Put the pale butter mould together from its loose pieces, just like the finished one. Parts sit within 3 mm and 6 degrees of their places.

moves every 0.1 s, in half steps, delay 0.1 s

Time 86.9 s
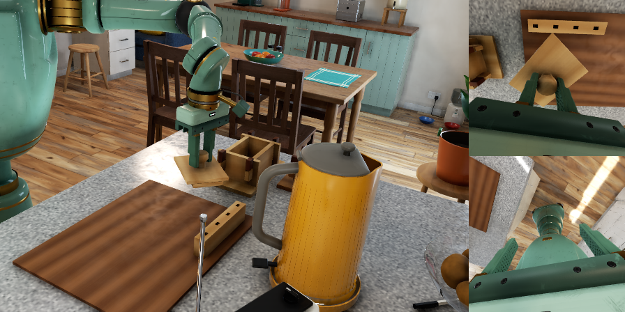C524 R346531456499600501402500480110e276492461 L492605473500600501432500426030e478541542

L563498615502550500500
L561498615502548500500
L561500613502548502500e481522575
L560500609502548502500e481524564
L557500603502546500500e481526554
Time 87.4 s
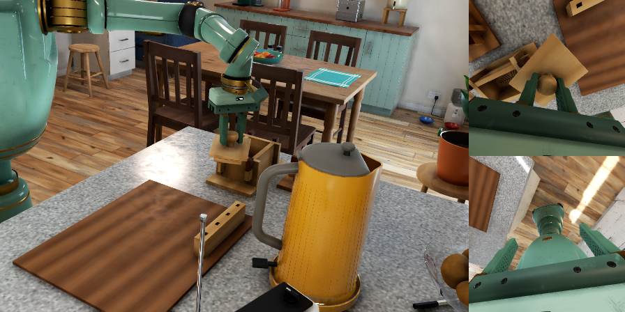C524 R346531456499600501402500480110e276492461 L508605502499600502407500463030e476546565

L552500594502542500500e482520546
L539502572502530500500e487518529
L527506550502520500500e491512518
L512504522500510500500
L503502508500504500500
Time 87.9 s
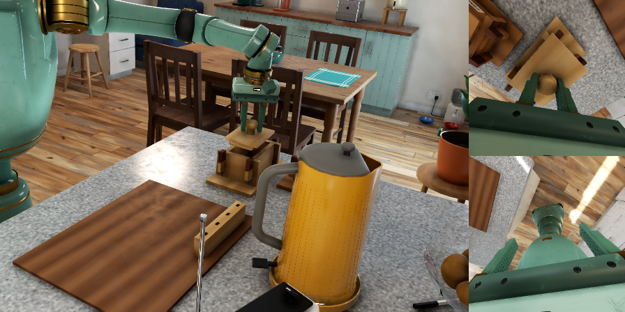C524 R346531456499600501402500480110e276492461 L519606523499600503400499494030e472552575

hold
hold
L500508510
L502520520498500500500
L500524522
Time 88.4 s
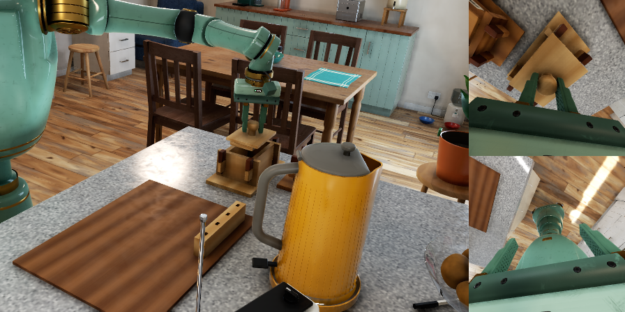C524 R346531456499600501402500480110e275492461 L520608525499600503400499496030e471552576

L499520516
L499514508
L500512502
L500512500
L500512500
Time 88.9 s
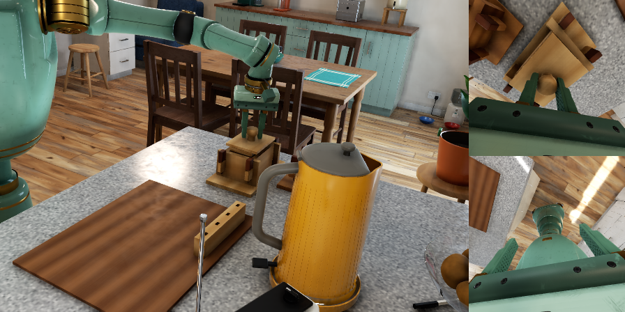C524 R346531456499600501402500480110e275492461 L520613528499600502400499496030e470554578

L500512502500500498500
L498510502
L498506500
hold
hold
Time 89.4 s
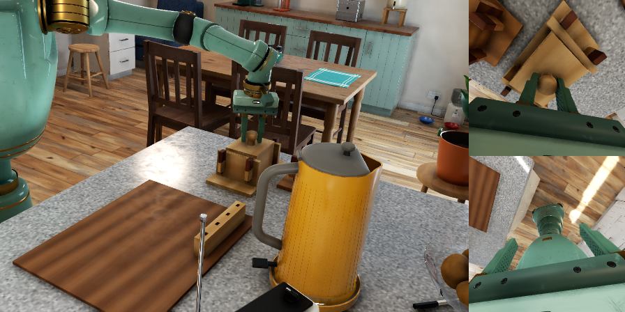C524 R346531456499600501402500480110e276492461 L520615528500600502400500496030e470554579

hold
L500500500500500500529
hold
hold
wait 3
L498476500
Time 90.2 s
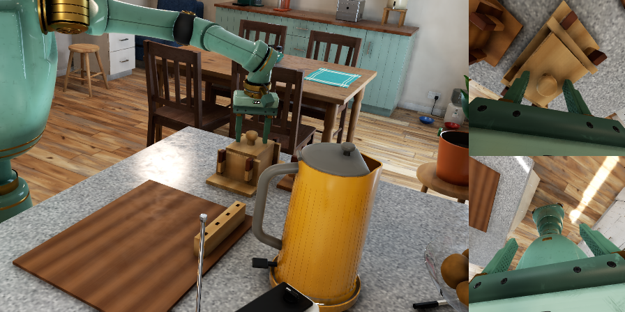C524 R346531456499600501402500480110e276492461 L520615528500600502400500496059e470554579

L498450500e500496502
L500426500e504492497
L500416500e505486495
L498414500e507482493
L498420500
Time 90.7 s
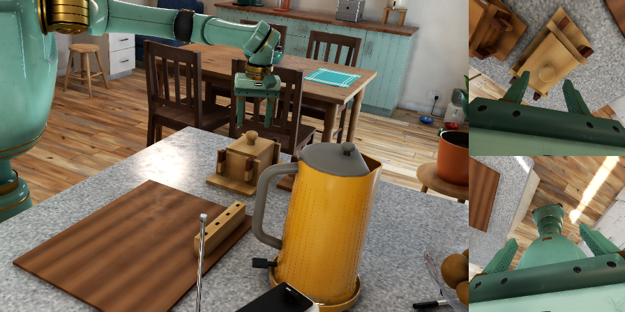C524 R346531456499600501402500480110e276492461 L520602528500600501400500496059e470552579

L500438500
L500462500
L500482500
hold
hold
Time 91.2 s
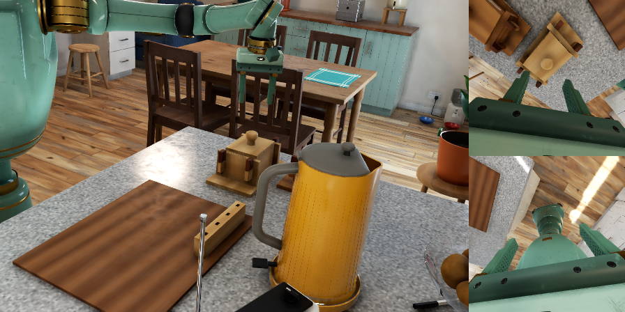C524 R346531456499600501402500480110e276492461 L520588528500600502400500496059e471549578

hold
hold
hold
hold
hold
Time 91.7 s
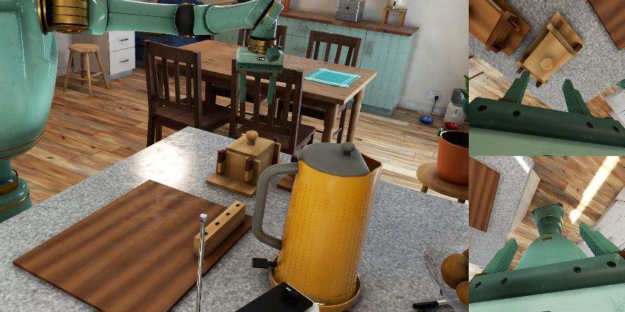C524 R346531456499600501402500480110e276492461 L520588528500600502400500496059e471548578

hold
hold
hold
hold
hold
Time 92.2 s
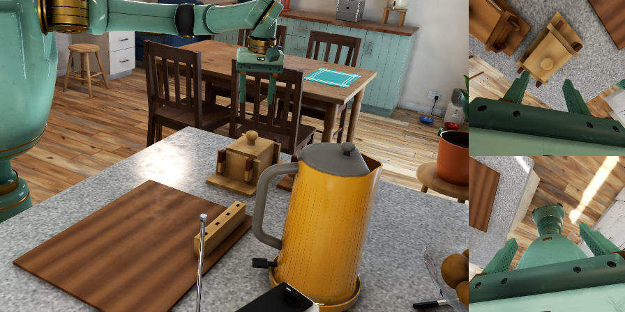C524 R346531456499600501402500480110e276492461 L520588528500600502400500496059e471548578

done
